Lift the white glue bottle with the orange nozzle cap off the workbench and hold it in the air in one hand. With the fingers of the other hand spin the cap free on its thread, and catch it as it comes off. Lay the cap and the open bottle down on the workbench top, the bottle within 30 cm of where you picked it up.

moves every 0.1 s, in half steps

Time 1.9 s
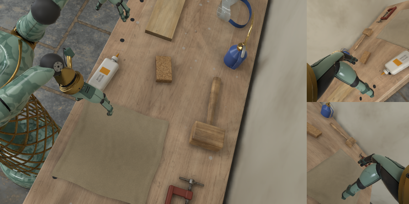C564 R488704339500600500595500469081t513490603i518589604m503590605e428661303 L494702424500600500405500531080t513510603i518411604m503411605e453661384

R497500499 L497500499
L496512489498502501500
L498530473492504502500
L499548458489506504500
L498562448485508507500e503508484
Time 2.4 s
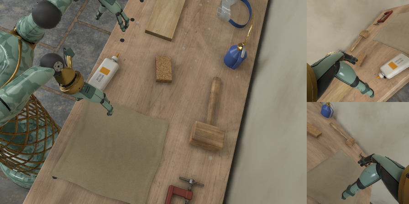C564 R488704339500600500595500469081t513490603i518589604m503590605e428661303 L495710417497600494406500534080t513510603i518411604m503411605e453662382

L498570442484508508500e492498494
L497570438483510506500e496498499
L495570441483510506500e511506496
L495570447484510508500
L496568457487508506500
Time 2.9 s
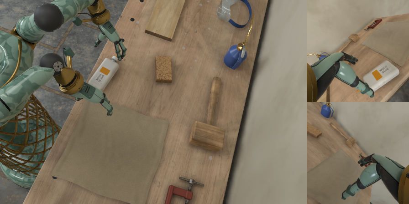C564 R488704339500600500595500469081t513490603i518589604m503590605e428661304 L494730401489597479410499543080t513510603i518411604m503411605e455664381

L494564470492504502500
L492544484e516506510
hold
hold
L496498499
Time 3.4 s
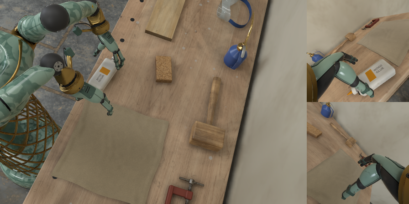C564 R488704339500600500595500469081t513490603i518589604m503590605e428661303 L493737398489597477410500544080t513510603i518411604m503411605e458665382

L497500499t500499500i500501500m500501500
L496518495t500495501i500505501m500505500
L492546488t500496501i500505501e520508515
L489560485t500496501m500501500e526510521
R496500499 L489558485t500492501i500505501m500501500
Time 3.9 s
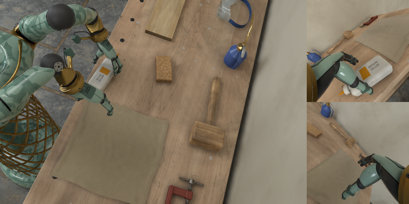C564 R488704339500600500595500469081t513490603i518589604m503590605e428661304 L492747396489597477410500544078t513506604i518416605m503414605e461666385

L491548486500500500500t500499500i500501500m500502500
L492538488
L493524492
L495510497
hold
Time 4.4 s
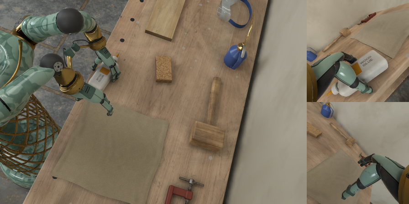C564 R488704339500600500595500469081t513490603i518589604m503590605e428661303 L491754394489597477410500544075t513505604i518417605m503416605e467671386

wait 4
L497498497
hold
hold
Lt500499500i500501500m500501500
Lt500494500i500505500m500505500
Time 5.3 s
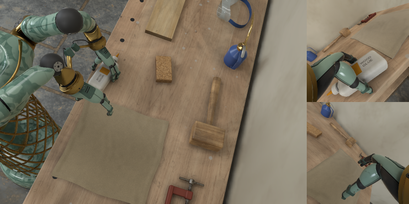C564 R488704339500600500595500469081t513490603i518589604m503590605e428661303 L491754394489597477410500544075t513505604i518417605m503417605e467670385

hold
Lt500495500i500505500m500505500
Lt500495500i500505500m500505500
Lt500495500i500505500m500505500
Lt500495500i500499500m500505500
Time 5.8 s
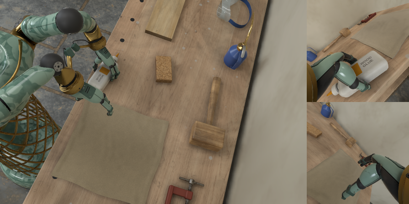C564 R488704339500600500595500469081t513490603i518589604m503590605e428661303 L491754394489597477410500544060t513497604i518425605m504424605e467670385

Lt499500500i500498500m500501500
Lt500487500i500509500m500504500
Lt501474497i500518499m500508499
Lt502465494i499523498m500512499
Lm500512498
Lt502466493i499523497m500514498
Lt503466493
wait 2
Rm500499500
Ri498500500m500484499
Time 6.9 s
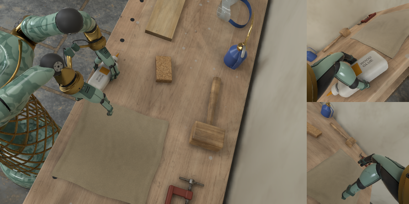C564 R488704339500600500595500469081t513490603i518589604m503589605e428661303 L491754394489597477410500544056t513494605i517426605m503425605e467670386

Ri496500500m500463488
Ri496500500m501452468
Ri497500500m502463463
Rm502483472
hold
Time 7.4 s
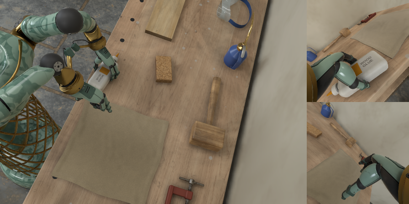C564 R488704339500600500595500469061t513490603i513589604m505537570e428661303 L491754394489597477410500544056t513494605i517426605m503425605e467670385

Rm500498494
Rt500501500m500500496
R496500495504502499500t500509501i500492501 L497482499499502498500
R492498490508502498500t500513501i500489501m500500498 L497456497499502496500
R489498485510504497500t500515501i500487501 L499444484501508489500e450466489
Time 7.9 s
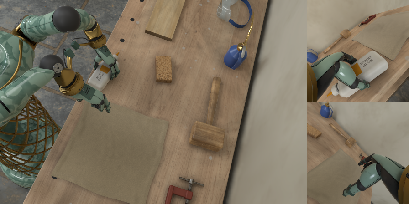C564 R488704338500600503595500468050t513497604i513582605m505537563e427661302 L491750394490597476411501545056t513494605i517426605m503425605e463668385

R486496482513504496500i500491500 L505446463501516479500e447466492
R485496480515506495500t500510500i500489500m500500499 L510458448501520470500e455474498
R487498479517506494500t500504500i500496500m500501500 L514470441500522468500e468484498
R489498480517506494500t500509499i500492500m500500499 L515482436498524469500e480492498
R489498478517508494500t501520497i501482498m500500498 L516488434498524469500e490496503
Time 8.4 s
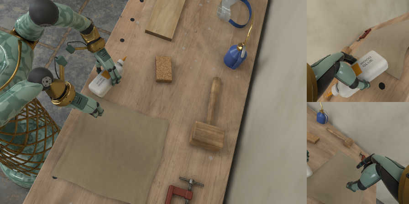C564 R485703334506598517593501464031t513510605i513569605m505537562e423662293 L495740380510597478423522560056t513494605i517426605m503426605e451661383

R489498478519508494500t500499500i499500500m500500501 L516490434498522469500e496496508
R487496479519506494500i499506500m500500501 L514490434498522469500e503498510
R484496478517506494500 L512490433500524466500e509502508
R484498478517508494500 L510490434500524466500e515504506
R487498479517508494500 L508490434498522469500e518506503
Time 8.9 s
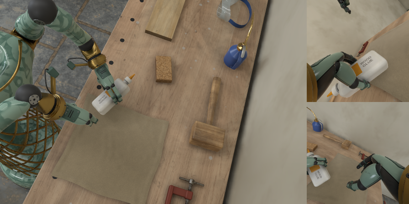C564 R483702328513594533590502457031t513510605i512569605m505537562e416665283 L500737362532591473447541575056t514494605i517426605m503426605e451660384

R487498479517506494500 L507490432498522469500e520510502
R487498479517506494500 L505490433498522469500e521512501
R487496481519506494500 L501488432498524469500e523512499
R487496481519508494500 L495488434498524469500t501466492e523512499
R487498481517508494500 L491488434498522467500e523514499
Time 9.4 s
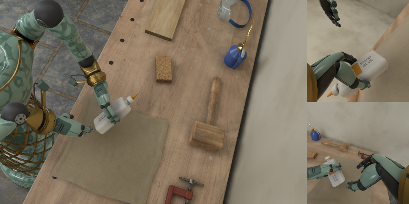C564 R480701323521585548588505452032t513509605i512570605m505537562e410670274 L502734343550579464478552583056t514494605i517426605m503426605e455663384

R487498481517506494500 L485488435500522466500e515514489
R487498481517506494500e488534468 L478486440500522468500e512514486
R487498481517506494500e489538468 L469486443498524469500e512512492
R487498481517508494500 L462484447498524469500e514510498
R488498483517508494500 L454484456498524469500e513508500
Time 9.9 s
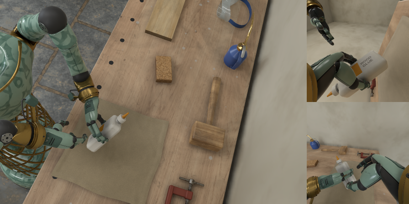C564 R477700317529575560585509448032t513509605i512570605m505537562e404678266 L496730325563562452511553584056t514494604i517426605m503426605e457665381

R489498487517506494500 L446486465499522471500e511506501
R489498487515504495500 L438486472499522471500e503504495
R491498486513506496500 L436486479500524468500e502504493
R492500488511506496500 L438488485501522470500t500466493e503506497
R492500490511504496500 L444490489500520475500e506506500
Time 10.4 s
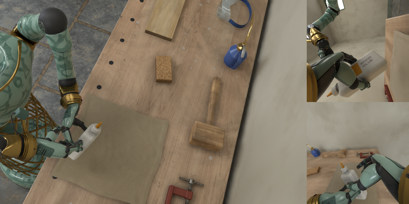C564 R475700312536564568582512445032t513509605i512570605m505537562e399685262 L481726317567543439543545578056t513494604i517426605m503426605e458665381

R494498494510504497500 L451492493499518479500e501504496
R494498496508502498500 L460494494499514484500e501504496
R495500497504502499500 L473496496500508487500e504504499
R497500499 L487498500e504502501
R499500503500500500500 L497498503e502502499
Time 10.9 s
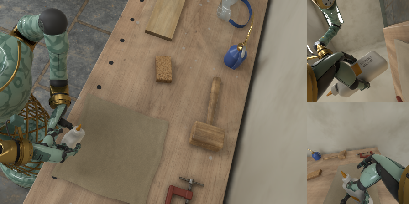C564 R474699310538559571581514444032t513509605i512570605m505537562e397689261 L472725315565534432556538573056t513494604i517426605m503426605e458666380

Le502502499
hold
hold
hold
R496498506 L498500507
hold
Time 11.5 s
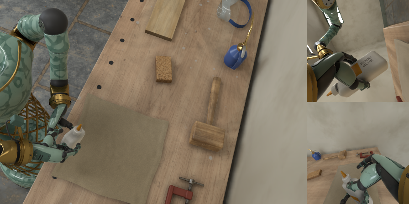C564 R474699311538559571582515444032t513509605i512570605m505537562e397689261 L472725315565534432556538573056t513494604i517426605m503426605e458666381

L497498505
hold
hold
R507514523t500505500i500495500
R516528541t501509500i501492500m500500499
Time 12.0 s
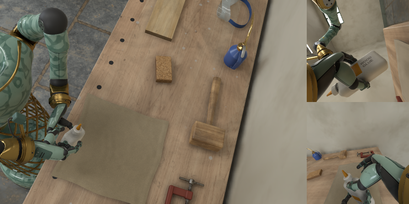C564 R476701314538559571582514444029t513511605i512568605m505537562e398688261 L472724315565534432556538573056t513494604i517426605m503426605e458666381

R516530543t500504500i500497500m500500501
R513524534t500508499i501492499m500500499
R506514519t500499500i500501500m500500501
Rt500498500
hold
